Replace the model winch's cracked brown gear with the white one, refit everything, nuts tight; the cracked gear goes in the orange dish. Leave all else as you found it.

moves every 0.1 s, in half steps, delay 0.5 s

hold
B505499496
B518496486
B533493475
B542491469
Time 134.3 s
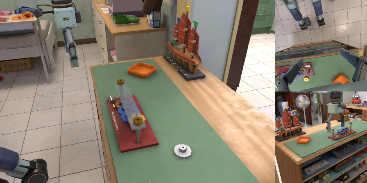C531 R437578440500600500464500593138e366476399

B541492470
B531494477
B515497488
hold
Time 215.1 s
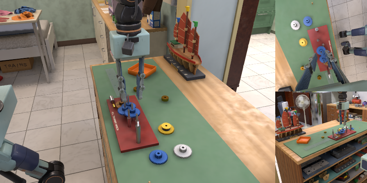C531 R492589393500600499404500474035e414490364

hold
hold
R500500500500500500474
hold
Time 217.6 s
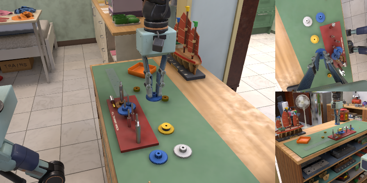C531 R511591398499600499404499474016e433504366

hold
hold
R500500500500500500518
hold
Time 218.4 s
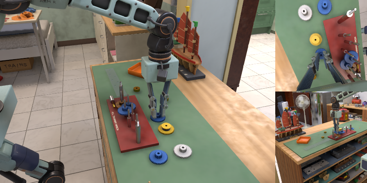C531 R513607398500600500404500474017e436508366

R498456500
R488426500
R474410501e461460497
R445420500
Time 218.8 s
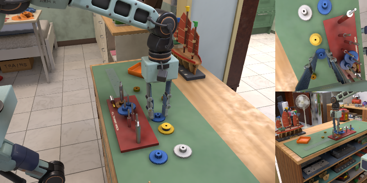C531 R513607398500600500404500474035e436508366

R416444499
R406470499
R411490500
R433500500
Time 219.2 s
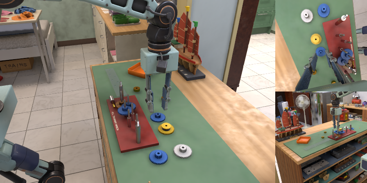C531 R511595398500600500404500474035e431502366

R460502501
R482502499
hold
hold
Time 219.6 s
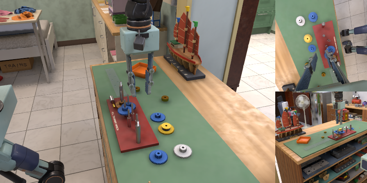C531 R494585398501600499404501474035e414489366

hold
R500520500
R498540500
R500556500
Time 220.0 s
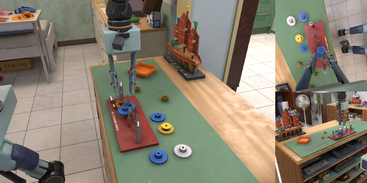C531 R486585398501600499404500474035e409486367

R500558500
R500546500
R498528500
R498512502
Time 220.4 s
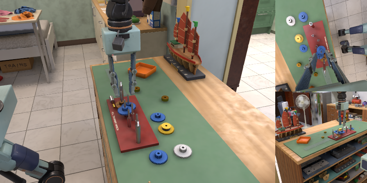C531 R486588398500600499404500474035e411487366

R500504500
hold
R500498500500500500474
R500498500
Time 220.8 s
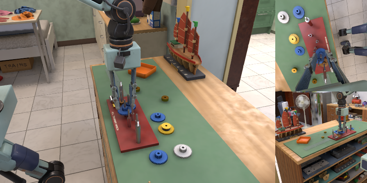C531 R486598398500600500404500474035e415490365

hold
hold
hold
hold
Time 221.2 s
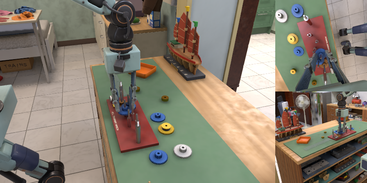C531 R486599398500600499404500474035e415490365

hold
hold
R500484498
R500464498
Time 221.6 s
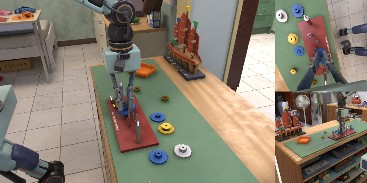C531 R486599398500600500404500474017e415490365

R500444500e478488500
R502436502
R516438509
R532446521
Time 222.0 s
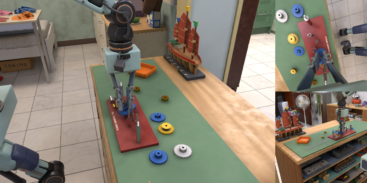C531 R486598398500600500404500474016e414490365

R556468537
R574488547
R578522549
R567552543
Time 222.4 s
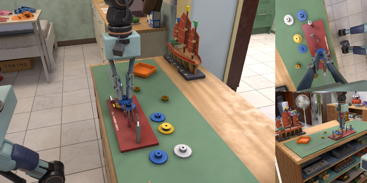C531 R488585399500600499404500474016e411487367

R549578532
R530590519
R514584508
R505570503
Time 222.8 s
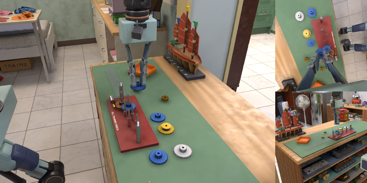C531 R501582408499600499404499474016e424495370

R500546500e512518490
R500526500e508512490
R500510498e503504495
R500504500
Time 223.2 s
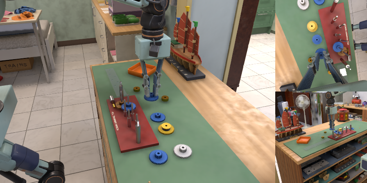C531 R509600412499600499404499474016e435504373

hold
hold
R500502500500500500518
hold
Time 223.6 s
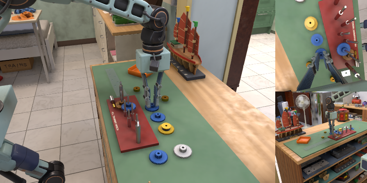C531 R509607413500600500404500474016e437507371

hold
hold
hold
hold
R500490500
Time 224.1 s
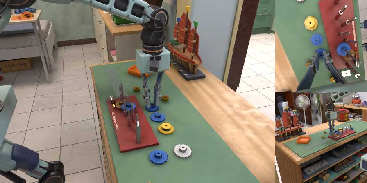C531 R509607413500600499404500474019e437507371

R500474500
R496448499
R491424496
R474416491
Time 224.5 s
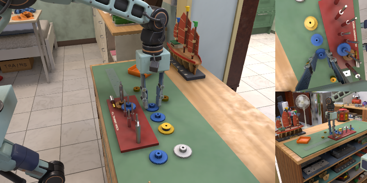C531 R509607413500600499404500474035e437507371

R448426485
R431448478
R424474475
R437494479
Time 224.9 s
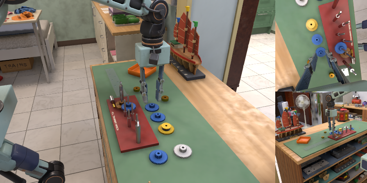C531 R508596412500600499404500474035e434502372

R457500488
R476502492
hold
hold
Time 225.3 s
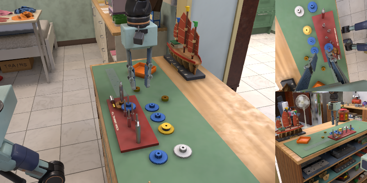C531 R495585408501600499404501474035e419491370

hold
R500512500
R500526500e512510490
R500544500
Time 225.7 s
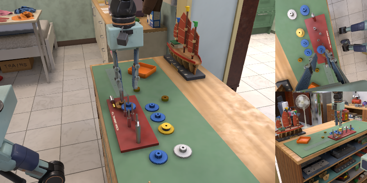C531 R488585406501600499404500474035e413487370

R500556500
R500554502
R500546500
R500530500
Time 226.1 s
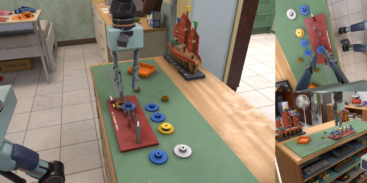C531 R489588406500600499404500474035e414488369

R498518500
hold
hold
hold
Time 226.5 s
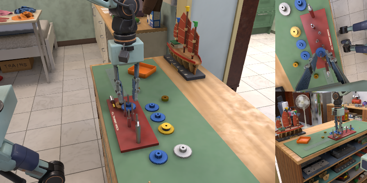C531 R489599406500600499404500474035e419492367

R500500500500500500474
hold
hold
hold
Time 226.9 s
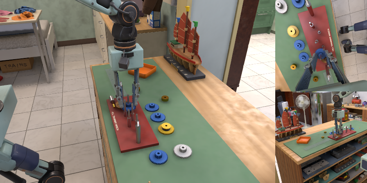C531 R488601406500600499404500474035e420492367

hold
hold
hold
hold
R500482500
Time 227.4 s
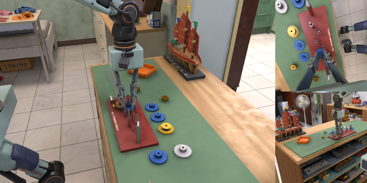C531 R489601406500600499404500474017e420492367

R500462500
R500444500
R500436502
R508432509
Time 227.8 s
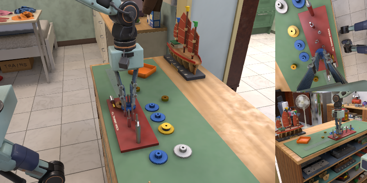C531 R489601406500600499404500474016e420492367

R518438521
R537460546
R551484566
R558516575
